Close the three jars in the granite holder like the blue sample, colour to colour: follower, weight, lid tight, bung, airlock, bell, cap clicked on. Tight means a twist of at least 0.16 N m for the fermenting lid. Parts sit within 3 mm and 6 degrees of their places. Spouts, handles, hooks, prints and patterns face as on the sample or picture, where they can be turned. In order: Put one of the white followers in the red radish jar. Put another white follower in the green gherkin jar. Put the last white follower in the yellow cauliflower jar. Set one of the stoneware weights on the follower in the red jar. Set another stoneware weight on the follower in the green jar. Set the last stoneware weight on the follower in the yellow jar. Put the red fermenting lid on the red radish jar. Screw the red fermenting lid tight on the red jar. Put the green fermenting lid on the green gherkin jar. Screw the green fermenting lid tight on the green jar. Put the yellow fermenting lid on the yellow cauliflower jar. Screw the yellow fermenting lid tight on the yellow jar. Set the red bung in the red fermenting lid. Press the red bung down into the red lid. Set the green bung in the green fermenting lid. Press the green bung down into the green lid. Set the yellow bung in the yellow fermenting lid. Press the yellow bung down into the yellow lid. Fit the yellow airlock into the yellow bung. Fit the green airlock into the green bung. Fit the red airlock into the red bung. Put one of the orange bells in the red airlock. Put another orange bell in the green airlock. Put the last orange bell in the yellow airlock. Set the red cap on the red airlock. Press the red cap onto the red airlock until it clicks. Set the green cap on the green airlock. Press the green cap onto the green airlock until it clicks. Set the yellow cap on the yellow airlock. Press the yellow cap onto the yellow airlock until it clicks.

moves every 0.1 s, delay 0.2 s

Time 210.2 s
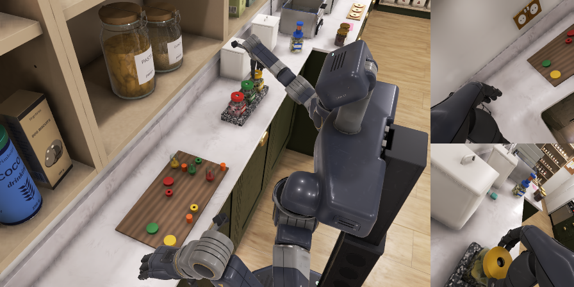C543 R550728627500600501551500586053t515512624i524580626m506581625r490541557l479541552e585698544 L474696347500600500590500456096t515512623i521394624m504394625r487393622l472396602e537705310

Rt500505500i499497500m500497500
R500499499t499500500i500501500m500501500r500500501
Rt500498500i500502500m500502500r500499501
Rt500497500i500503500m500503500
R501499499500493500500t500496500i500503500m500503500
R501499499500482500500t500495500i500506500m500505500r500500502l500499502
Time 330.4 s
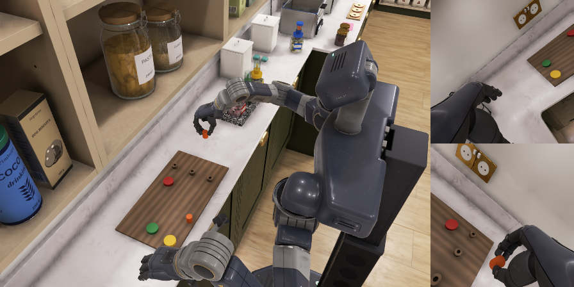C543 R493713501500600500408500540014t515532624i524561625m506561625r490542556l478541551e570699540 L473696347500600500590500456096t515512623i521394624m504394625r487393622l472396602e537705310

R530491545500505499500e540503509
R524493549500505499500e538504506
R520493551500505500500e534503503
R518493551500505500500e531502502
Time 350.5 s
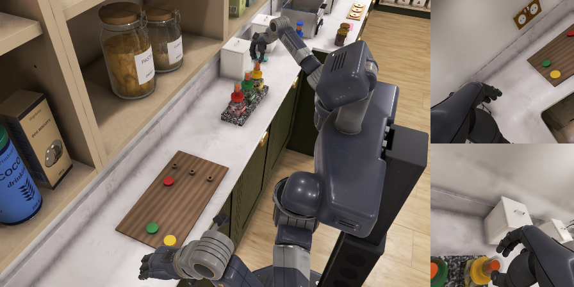C543 R549707626500600500450500586031t515524624i524569625m507570625r490540566l479539559e606687547 L474696347500600500590500456096t515512623i521394624m504394625r487393622l472396602e537705310

R482499476
R481499475e500505499
R481499475e499504499
R483500476e498503500
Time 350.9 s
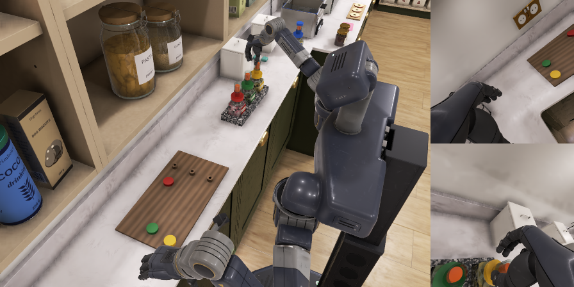C543 R541707616500600500450500586031t515524624i524569625m507570625r490540566l479539559e606690546 L474696347500600500590500456096t515512623i521394624m504394625r487393622l472396602e537705310

R485502480
R490504485
R495508492
R499510497
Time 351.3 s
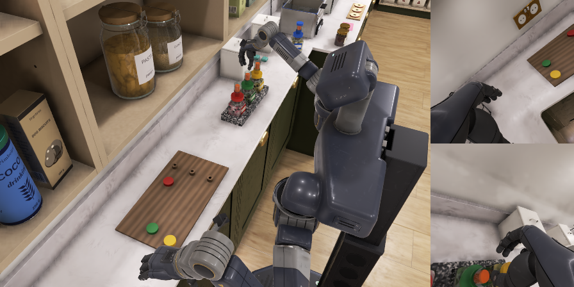C543 R534708607500600500450500586031t515524624i524569625m507570625r490540566l479539559e606692546 L474696347500600500590500456096t515512623i521394624m504394625r487393622l472396602e537705310

R501509500
R501507500
R501504499
hold
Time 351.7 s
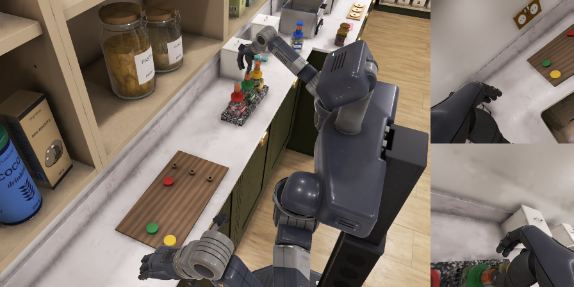C543 R534712607500600500450500586031t514524624i524569625m507570625r490540566l479539559e606695545 L474696347500600500590500456096t515512623i521394624m504394625r487393622l472396602e537705310

Rt501500500
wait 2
R502502501
R503502502t502499501
R503502502
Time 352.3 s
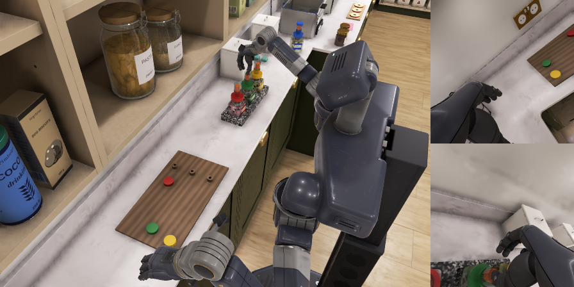C543 R534712607500600500450500586030t515524624i524569625m507570625r490540566l479539559e606695545 L474696347500600500590500456096t515512623i521394624m504394625r487393622l472396602e537705310

R504501502
R503498502
R503495501t499500500
R502492500
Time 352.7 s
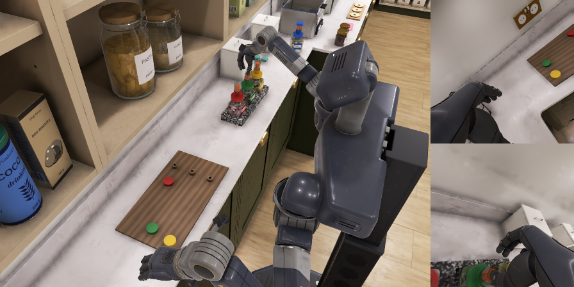C543 R535711608500600500450500586031t517523625i524569625m507570625r490540566l479539559e606694545 L474696347500600500590500456096t515512623i521394624m504394625r487393622l472396602e537705310

R501490499
hold
R501497499
hold
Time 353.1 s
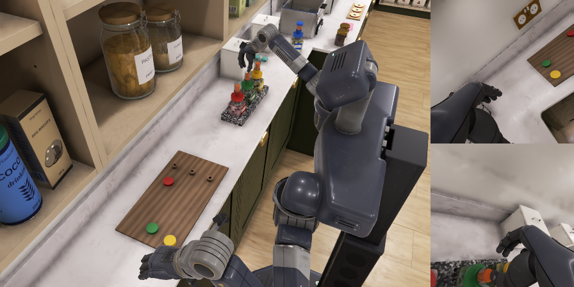C543 R535709608500600500449500586031t516524625i524569625m507570625r490540566l479539559e606693546 L474696347500600500590500456096t515512623i521394624m504394625r487393622l472396602e537705310

hold
hold
hold
hold
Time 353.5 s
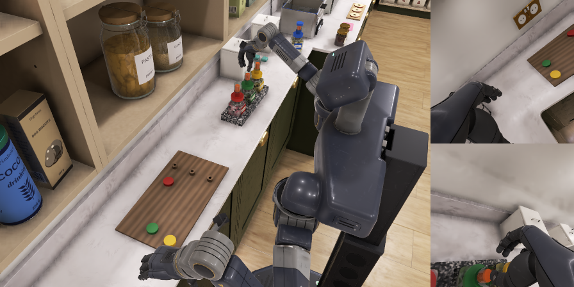C543 R535709608500600500450500586031t516524625i524569625m507570625r490540566l479539559e606693546 L474696347500600500590500456096t515512623i521394624m504394625r487393622l472396602e537705310

hold
hold
R501493500t499498499i500502500m500501500
R500486498
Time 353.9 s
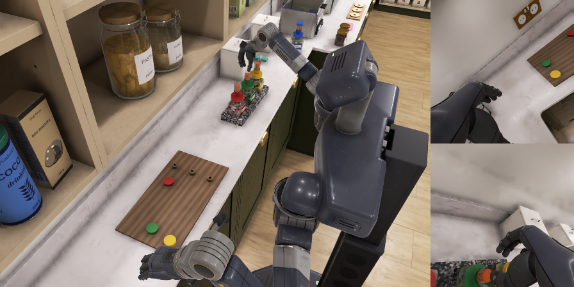C543 R535708608500600500450500586031t516524625i524569625m507570625r490540566l479539559e606693546 L474696347500600500590500456096t515512623i521394624m504394625r487393622l472396602e537705310

R497482487500499500500t499499500
R494483474500497500500t500496500i500504500m500504500e503492501
R490492461500495500500t500491500i500509500m500510500
R487503452500494500500
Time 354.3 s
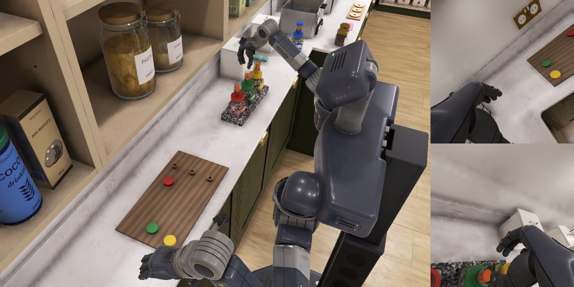C543 R533702602500600500448500585036t515521624i524572625m507572625r490540566l479539559e606690546 L474696347500600500590500456096t515512623i521394624m504394625r487393622l472396602e537705310

R486508449499494500500
R486508449499494500500i500502500e501513497
R486509449500494500500e498510498
R486509449500494500500e495509498
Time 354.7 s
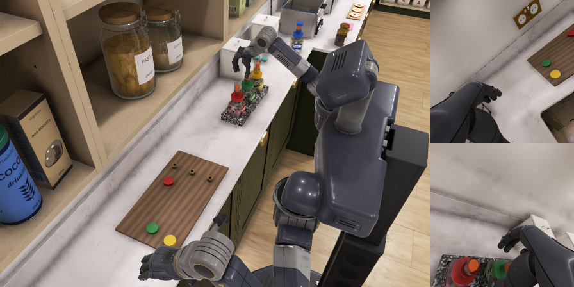C543 R526704580500600500440500580052t515513624i524580625m507581625r490540566l479539559e607695545 L474696347500600500590500456096t515512623i521394624m504394625r487393622l472396602e537705310

R486508448499493500500e492507499
R486508448499493500500
R486508449499494500500
R485508450499494500500
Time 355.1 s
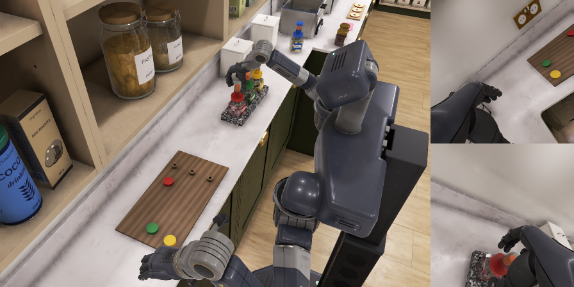C543 R520708557500600500433500574052t515513624i524580625m507581625r490540566l479539559e604699544 L474696347500600500590500456096t515512623i521394624m504394625r487393622l472396602e537705310

R486508450499494500500e479502500
R486508449500494500500e477500500
R486508449500494500500e473500499
R486508449499494500500e469501497
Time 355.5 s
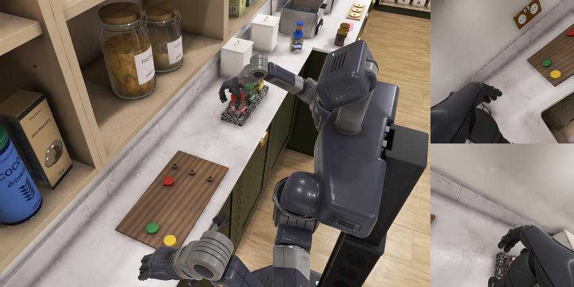C543 R513712535500600500426500567052t515513624i524580625m507581625r490540566l479539559e595701544 L474696347500600500590500456096t515512623i521394624m504394625r487393622l472396602e537705310

R486508449500493500500e470494499
R486508449500493500500e468484499
R486508450499494500500e465486496
R486508450499494500500e463483494
